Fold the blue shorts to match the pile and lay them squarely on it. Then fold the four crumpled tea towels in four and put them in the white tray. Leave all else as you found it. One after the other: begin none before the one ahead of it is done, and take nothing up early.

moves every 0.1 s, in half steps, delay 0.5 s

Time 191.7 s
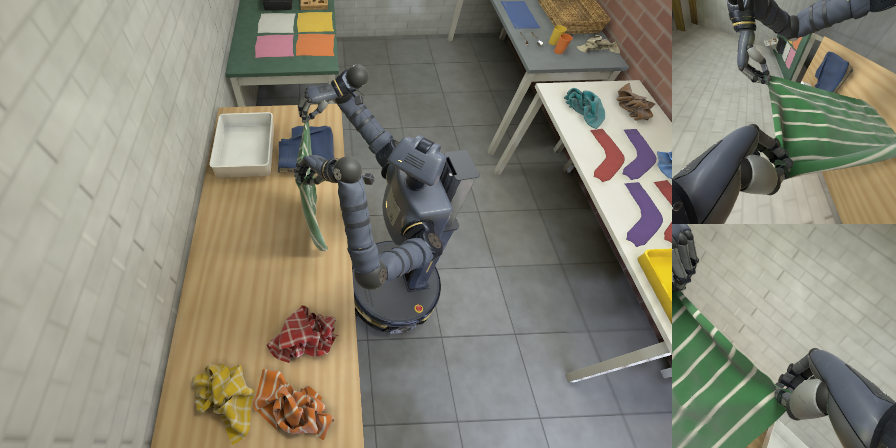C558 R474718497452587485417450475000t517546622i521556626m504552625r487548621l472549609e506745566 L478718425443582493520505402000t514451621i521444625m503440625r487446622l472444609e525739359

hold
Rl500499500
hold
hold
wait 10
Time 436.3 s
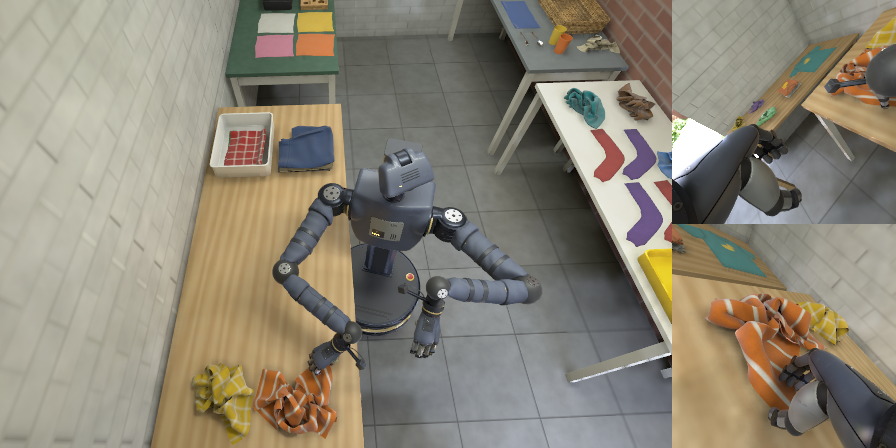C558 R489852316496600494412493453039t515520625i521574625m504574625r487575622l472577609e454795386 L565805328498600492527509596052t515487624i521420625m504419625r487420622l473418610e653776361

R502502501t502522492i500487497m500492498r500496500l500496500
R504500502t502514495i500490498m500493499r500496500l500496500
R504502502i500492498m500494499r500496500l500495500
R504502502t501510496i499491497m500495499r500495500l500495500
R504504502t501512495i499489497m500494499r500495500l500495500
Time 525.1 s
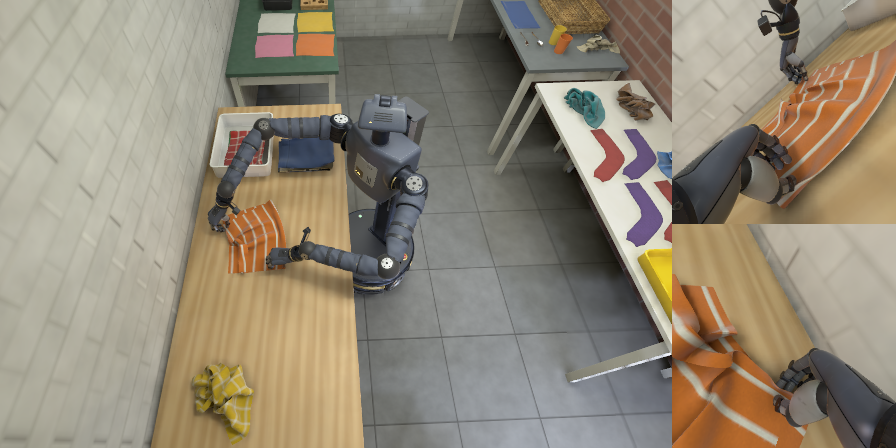C558 R372852468511599508420514441006t516539622i521559624m504562625r487559622l472561609e422776546 L436851424476597503596524486016t515469624i521438625m504438625r488437622l472435609e546801394

Rt501507498i500496499m500497499r500497500l500498500
Rt503521491i500488496m500494497l500496500
R502502501t500503499i500499500m500499500l500498500
Rt501507498i500497499m500498500e501494498
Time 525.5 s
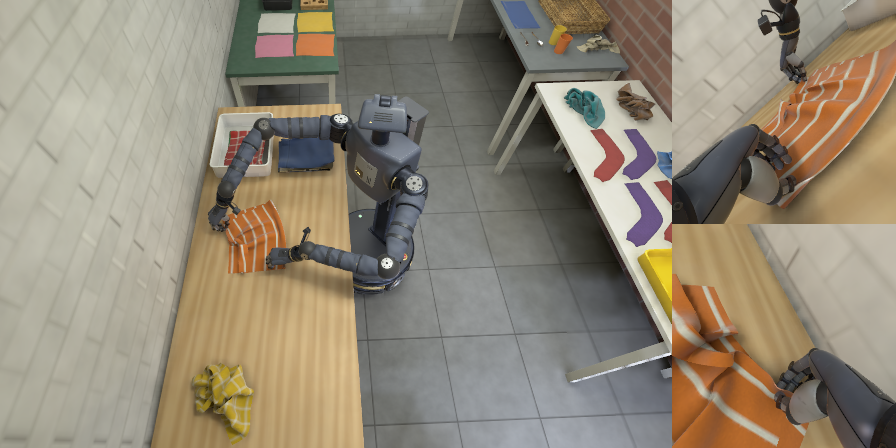C558 R372852468511599508420514441002t516541622i521557624m504559625r487557622l473559609e422776547 L436851424476597503596524486016t515469624i521438625m504438625r488437622l472435609e546802394

R499500502t502514494i499492497m500497499
Rt502516493 Lt501501501
Rt502513495r500499500l500499500
Rt502513494i499491496m501496498
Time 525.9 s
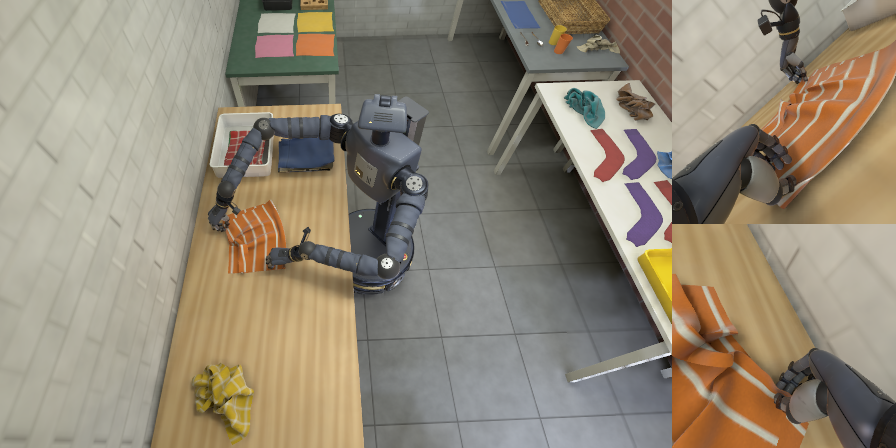C558 R372852468511599508420514441000t516544621i521556625m504557624r487554622l472557609e422776547 L436851424476597503596524486016t515469624i521438625m504438625r488437622l472435609e546801394

Rt503520491i499487495m501494498
Rt503520489i499486494
R502502501t503520489
Rt503520489i499485494m500493497r500499500l500499500
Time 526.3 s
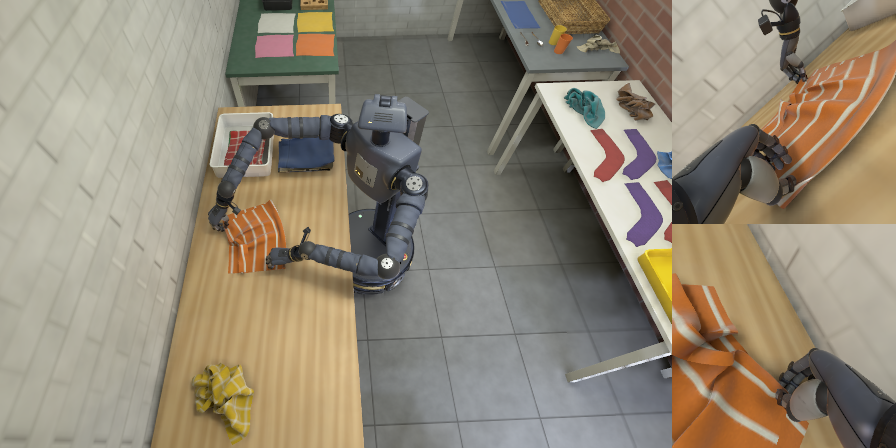C558 R372852468511599508420514441000t516547621i521557625m504557624r487553622l472556609e422776547 L436851424476597503596524486016t515468625i521438625m504438625r488437622l472435609e546802394

R500500500
Lt501502500
Rt502520490
hold
Rl500499500
Rt502520489i497484494m501495498r500499500
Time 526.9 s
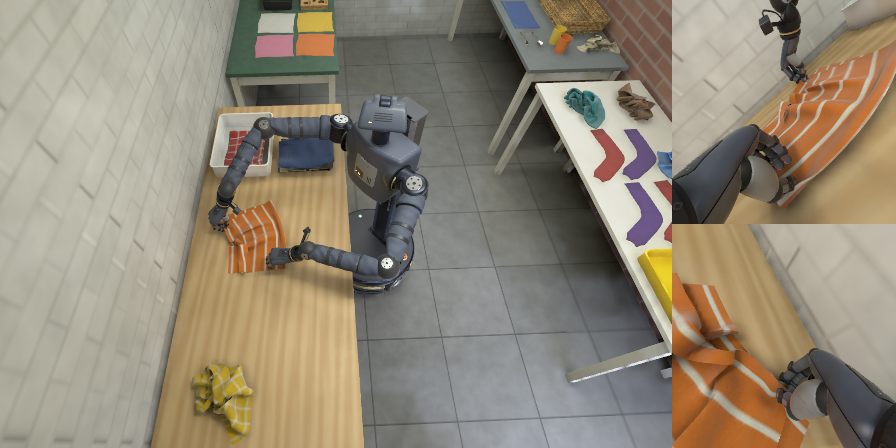C558 R372852468511599508420514441000t516548621i522557625m504555624r487553622l472555609e422776547 L436851424476597503596524486016t515468625i521438625m504438625r488437622l472435609e546802394

Lt500502500
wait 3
R501494503498502504500
R503484508494506508500
R504474513492508512500
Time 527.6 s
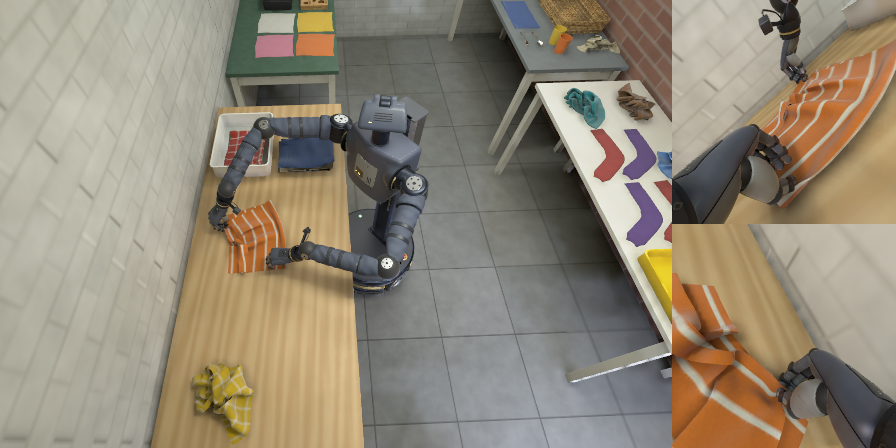C558 R372852468511599508420514441000t515548621i520557625m504554624r487552622l472554609e422776547 L436851424476597503596524486016t515469624i521438625m504438625r488437622l472435609e546802394

R508466515491508513500 Lt501501501
R510464516490508515500t503521489e501488547
R509464518489510517500e501496547
R508464520490510515500e504490542
R509464518492510512500
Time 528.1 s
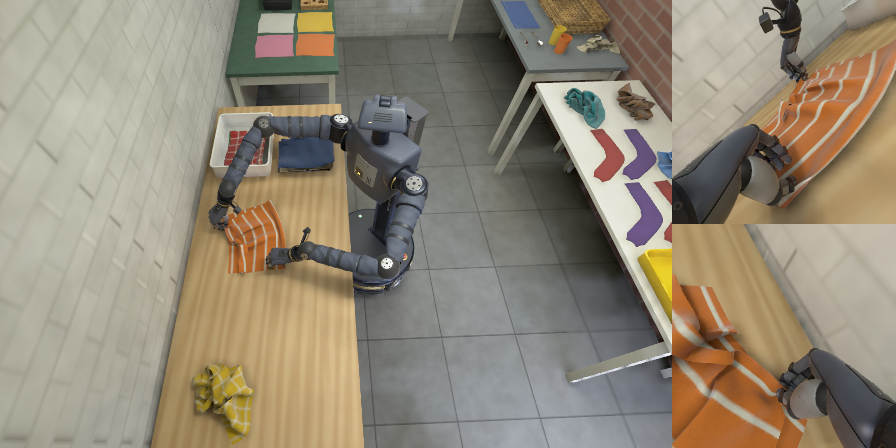C558 R373849470507600504418508444000t515548621i520557625m504554624r487552622l472554609e422773551 L436851424476597503596524486016t515469624i521438625m504438625r488437622l472435609e546802394

R511464519495512511500
R513464518497512510500i500483493
R515464519497510510500
R515466519496510507500
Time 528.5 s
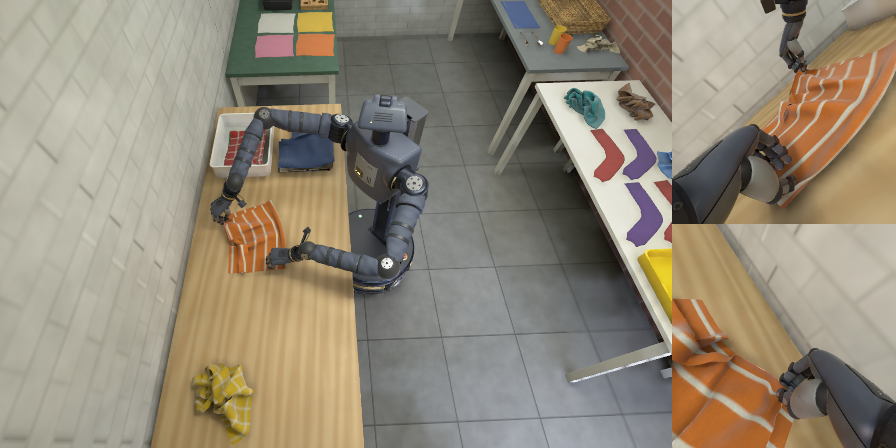C558 R374841473495600497414494449000t515548621i520557625m504554624r487552622l472554609e422770561 L436851424476597503596524486016t515468625i521438625m504438625r488437622l472435609e546801394

R517466520496510507500
R517466520498512508500l500499500 Lt500502500
R517468520497512510500
R519468521496510509500e508486520
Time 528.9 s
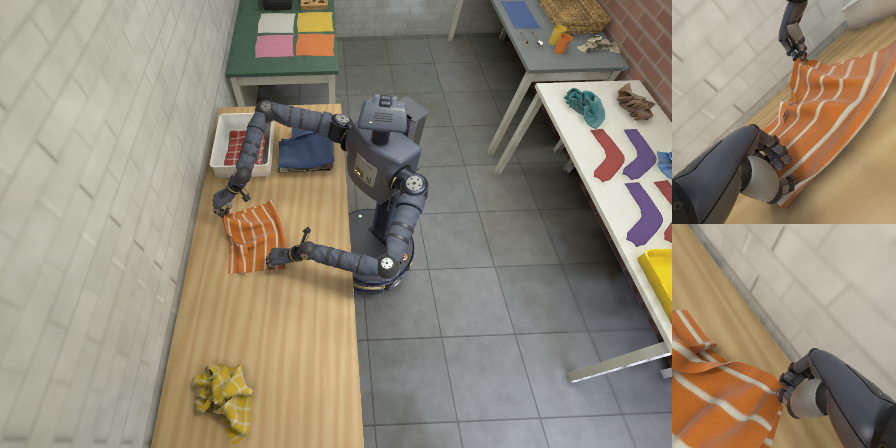C558 R376833477487599494411485457000t516548621i522557625m504553624r487552622l472554609e424768567 L436851424476597503596524486016t515468625i521438625m504438625r488437622l472435609e546801394

R521468521496510507500
R522468520498510508500
R522470520498510508500
R521472517498510508500
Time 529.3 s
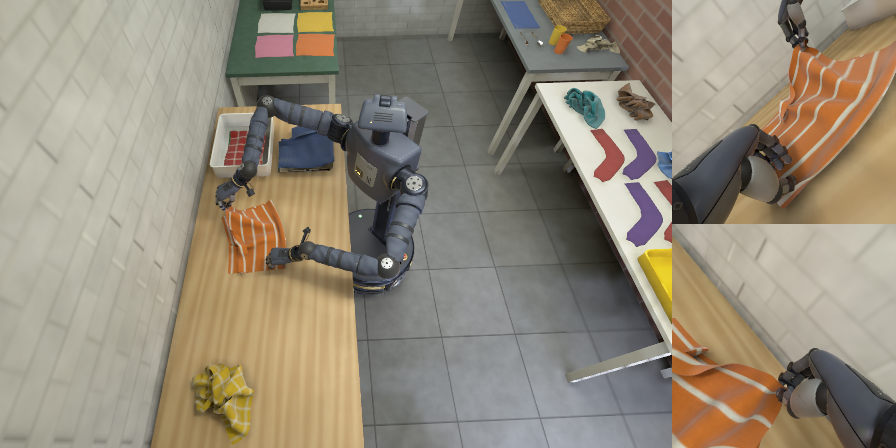C558 R380826482480598493409479465000t516549621i522557625m504554624r487552622l472553609e425766572 L436851424476597503596524486016t515468624i521438625m504438625r488437622l472435609e546801394

R517478515497508505500
R513482511498506504500m500495498
R507490508
hold
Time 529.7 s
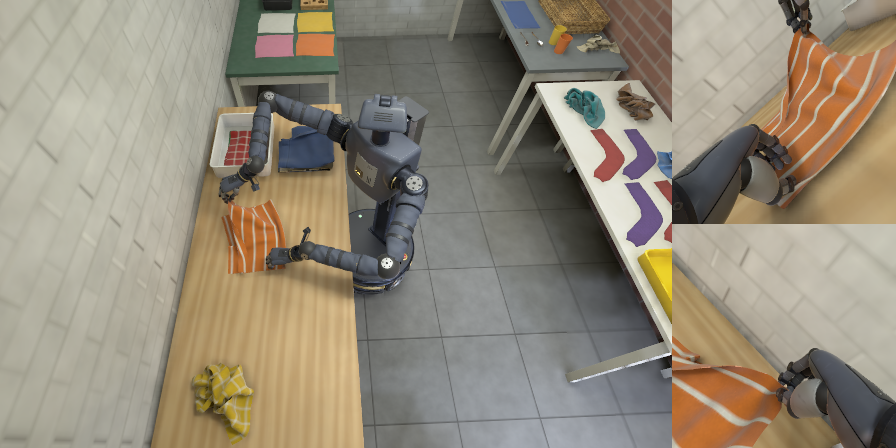C558 R384819486473596492408472472000t516549621i522557625m504553624r487552622l472553609e427764576 L436851424476597503596524486016t515469624i521438625m504438625r488437622l472435609e546801394

R500502500r500499500 L500502500
hold
hold
hold
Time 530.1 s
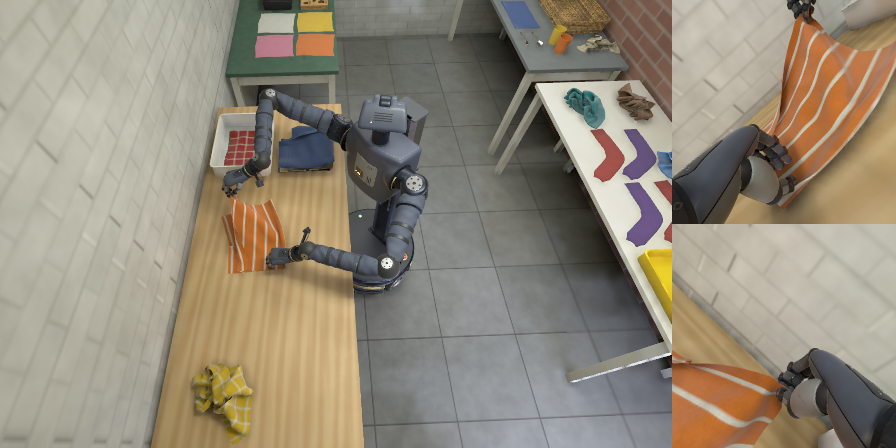C558 R387815488470595492408469477000t516549621i522557625m504553624r487552622l472553609e427763579 L436851424476597503596524486016t515469624i521438625m504438625r488437622l472435609e546801394

Lt501501501
R500498500
R501492498
R501486498499500502500 L500504500
R504480497
R504476497501500503500 L500502500
R504476497
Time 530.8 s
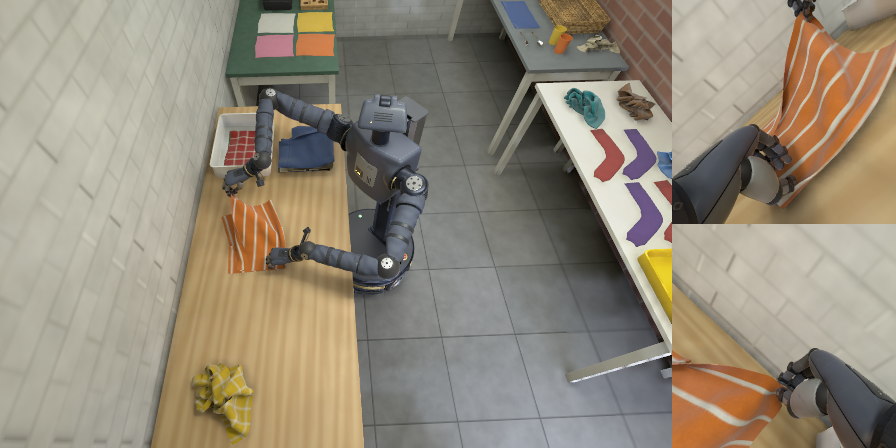C558 R387815489470595492408469477000t516549621i522557625m504553624r487551622l472553609e427763578 L436851424476597503596524486016t515468625i521438625m504438625r488437622l472435609e546801394

R504476497499500502500
R505476498499498502500e505486498 Lt500502500
R504480497
R503484499501500503500
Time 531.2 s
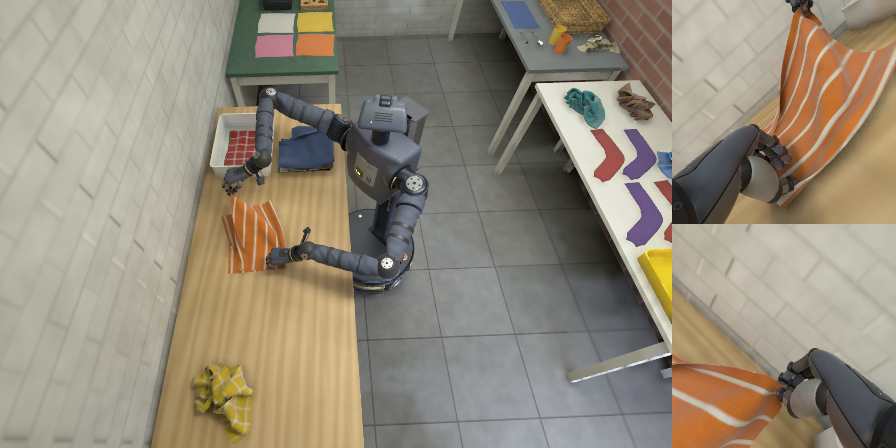C558 R387811488469595492408468477000t516549621i522557625m504553624r487551622l472553609e428762578 L436851424476597503596524486015t515468625i521438625m504438625r488437622l472435609e546801394

R501490498
R501494498
hold
hold
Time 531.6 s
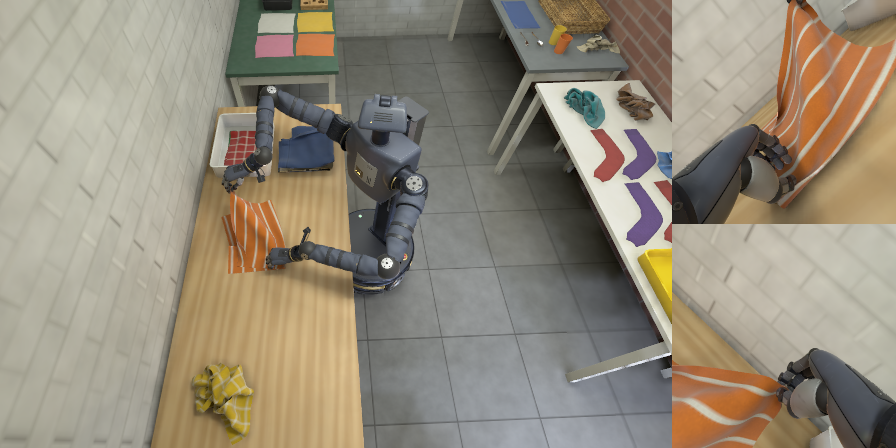C558 R388806488468594492409467476000t516549621i522557625m504553624r487551622l472553609e429759579 L436851424476597503596524486016t515468624i521438625m504438625r488437622l472435609e546802394

hold
hold
hold
hold
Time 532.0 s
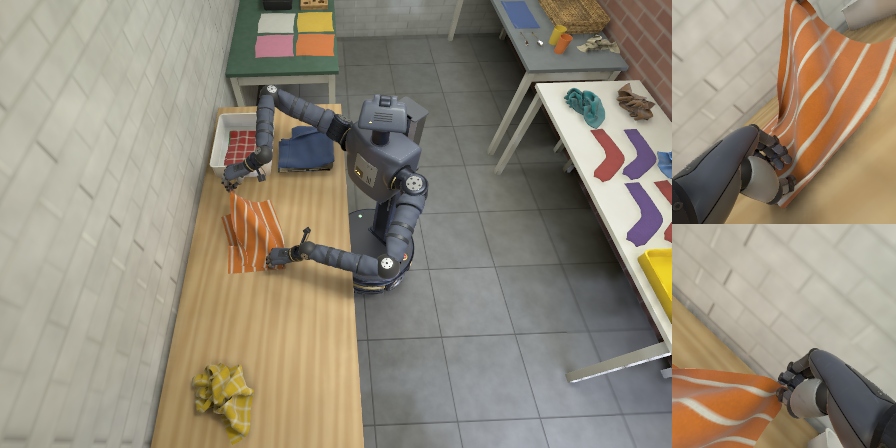C558 R389805488467594492409466477000t516549621i522557625m504553624r487551622l472553609e429759578 L436851424476597503596524486016t515468624i521438625m504438625r488437622l472435609e546802394

L498492499t500512500i500492500m500491500r500491500l500492500
L496482500t501523499i500483500m500483500r500487500l501485500
L489468499t500526499i500481500m500484500r500481500l499482500
L480460499t500513500m500487500l500487500
L470464496t499503500
L462474495501500503500t500497500
L456480494
L454486493
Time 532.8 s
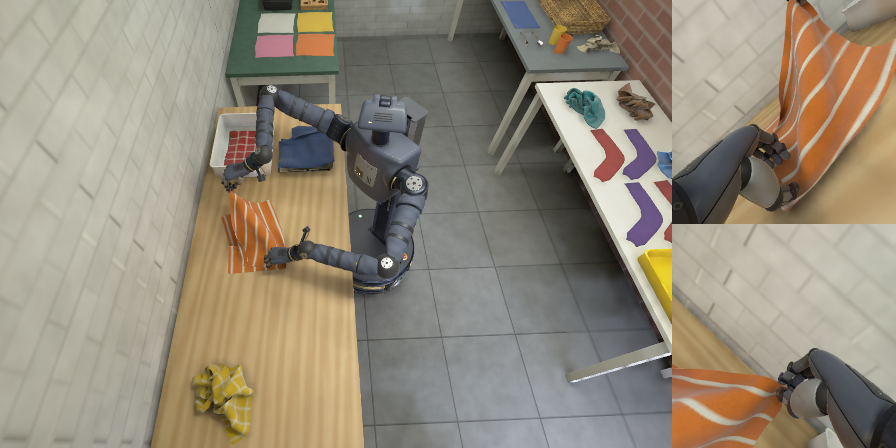C558 R388805487467594492409466477000t516549621i522557625m504553624r487551622l472553609e429759578 L435848424476597503596524486049t516487624i521423625m504424625r488425622l472421609e546800394

L454492493
L456494494499498502500
L462496495
L473498496
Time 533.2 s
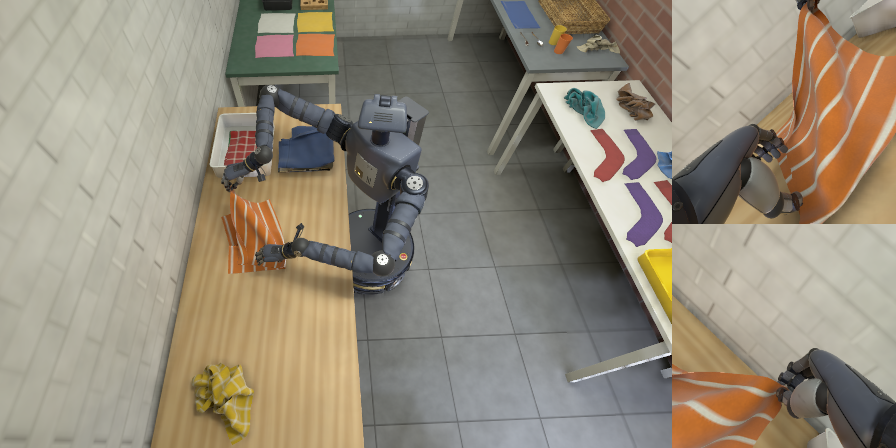C558 R388805487467594492409466477000t516549621i522557625m504553624r487551622l472553609e429759578 L426841423475597504596525486058t515490624i521417625m504417625r488417622l472415609e540797396

L486498497
L496500498
hold
hold
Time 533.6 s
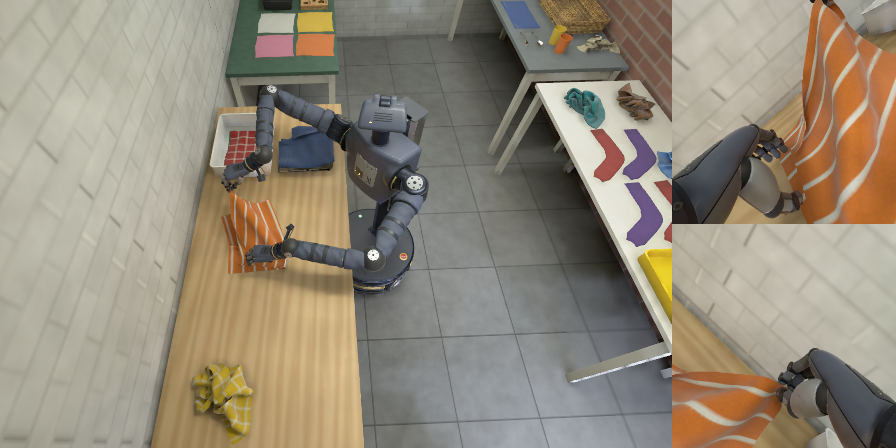C558 R388805488467594492409466477000t516549621i522557625m504553624r487551622l472553609e429759578 L418840422475597504596525487057t515490624i521417625m504417625r488417622l472415609e532797401

hold
L498502504501500503500
L495504506501498503500e499500502
L491506509500496504500e494498504
L486506511500496509500
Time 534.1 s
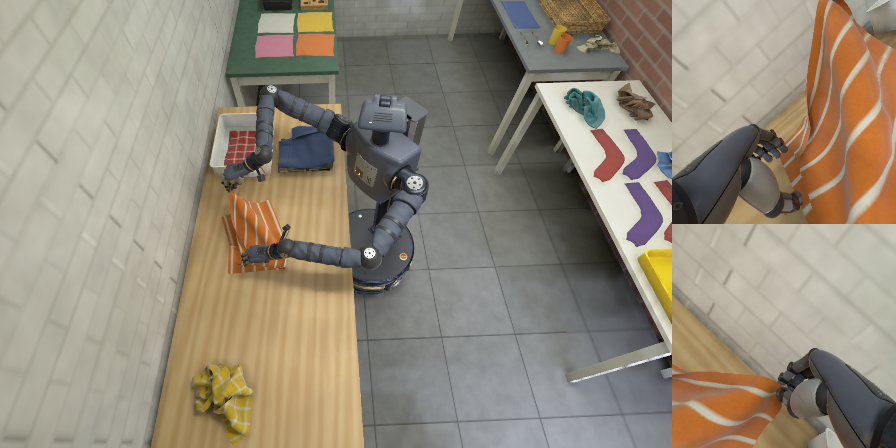C558 R388805487467594492409466477000t516549621i522557625m504553624r487551622l472553609e429759578 L416840421474597503596526487057t515490624i521417625m504417625r488417622l472415609e530797402

L485508513500494509500
L485510513501494507500
L485510513502496510500
L484508510502496510500
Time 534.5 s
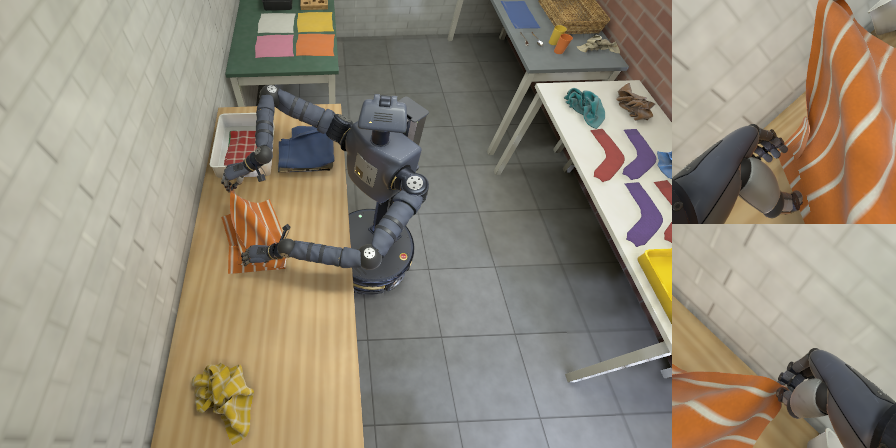C558 R388805487467594492409466477000t516549621i522557625m504553624r487551622l472553609e429759578 L415841423472596503595529489057t515490624i521417625m504417625r488417622l472415609e530797402

L484508510500494509500
L482508509500494509500
L482508509500494509500
L482508509502494510500
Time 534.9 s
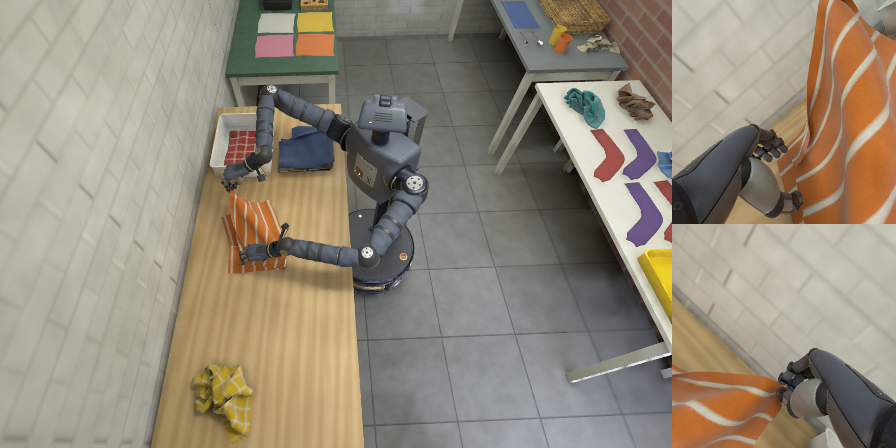C558 R388805488467594492409466477000t516549621i522557625m504553624r487551622l472553609e429759578 L411843425466594503594534492057t515490624i521417625m504417625r488417622l472415609e528800404

L483510507501494512500
L482510505500492513500
L481508506499492515500
L482508505500492513500
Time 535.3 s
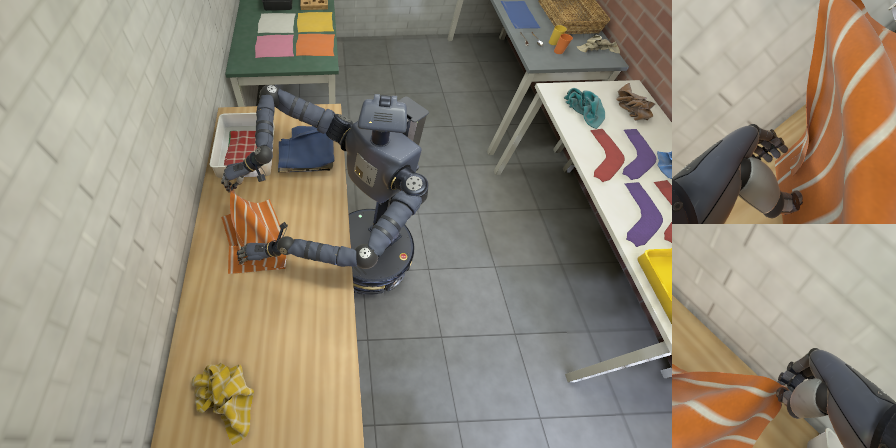C558 R388805488467594492409466477000t516549621i522557625m504553624r487551622l472553609e429759578 L407845427459591502591541497057t515490624i521417625m504417625r488417622l472415609e527804406

L481506502500494509500
L479502501499496506500
L478500500e482494513
L479500498
